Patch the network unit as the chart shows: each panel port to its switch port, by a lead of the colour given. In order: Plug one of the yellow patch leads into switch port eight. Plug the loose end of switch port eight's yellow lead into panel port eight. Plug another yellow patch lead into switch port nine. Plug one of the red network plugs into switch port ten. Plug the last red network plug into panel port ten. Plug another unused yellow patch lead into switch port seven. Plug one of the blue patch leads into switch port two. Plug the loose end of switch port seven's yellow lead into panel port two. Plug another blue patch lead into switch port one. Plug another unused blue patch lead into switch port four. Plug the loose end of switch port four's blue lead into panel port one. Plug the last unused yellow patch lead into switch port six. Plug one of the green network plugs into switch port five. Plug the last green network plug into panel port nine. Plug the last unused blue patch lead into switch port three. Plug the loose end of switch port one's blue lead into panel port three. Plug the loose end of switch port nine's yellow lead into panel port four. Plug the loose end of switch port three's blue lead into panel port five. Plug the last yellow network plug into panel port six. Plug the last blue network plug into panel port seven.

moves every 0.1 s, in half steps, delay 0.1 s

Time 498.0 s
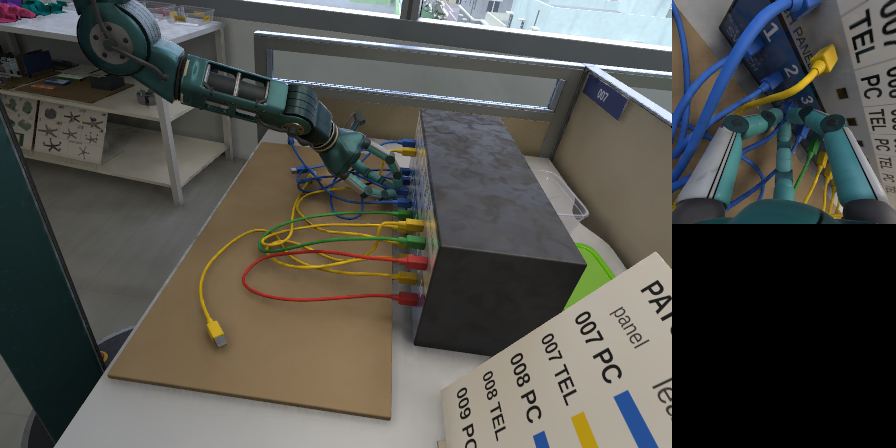C535 R531599424584554491517458411005t500489653i510506652m491505653e425535405

R525496497
R525496497
hold
hold
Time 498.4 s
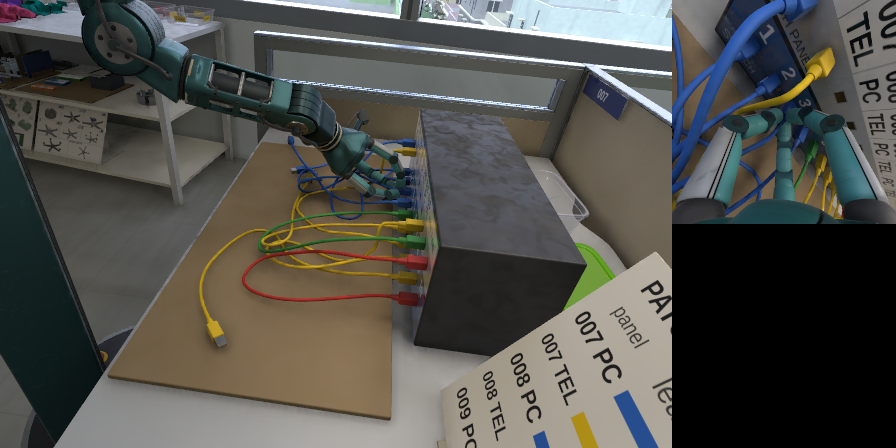C535 R532598423584554491517458411005t500489653i510506651m491505653e427535406

hold
R510498497
R503500500
R500502500
R497502500
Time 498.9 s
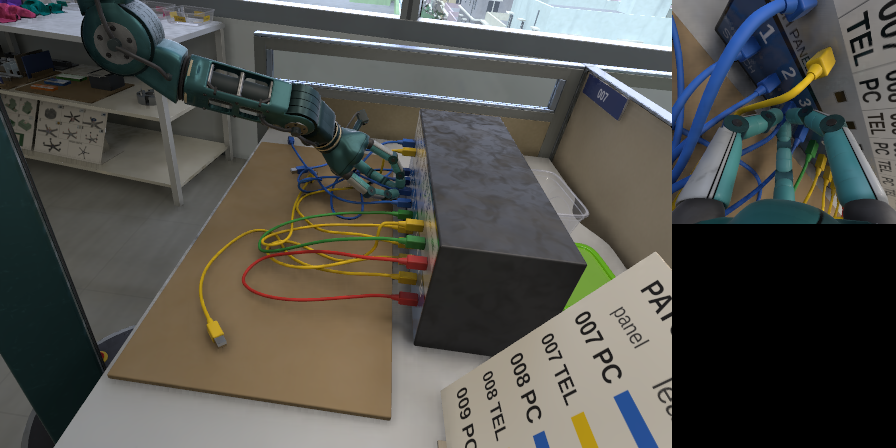C535 R532598423584554490516458411005t500489653i510506652m491505653e426535406

Rt500510494i489493493m512493491
Rt500500498i498499498m502499497
Rt500494500i504503501m495503500
Rt500493500i506503501m494504500
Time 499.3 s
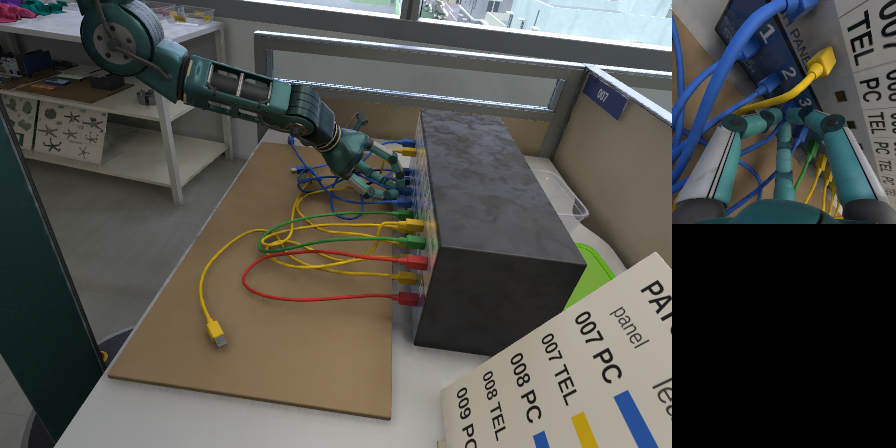C535 R532599423584553490516458411007t500488652i511506651m490506652e426535406

Rt500494500i506503501m493504500
Rt500497500i503502500m497502500
R500500500i501500500
Rm500500501
R497500500
R492496501t500497500i502501500m497502501
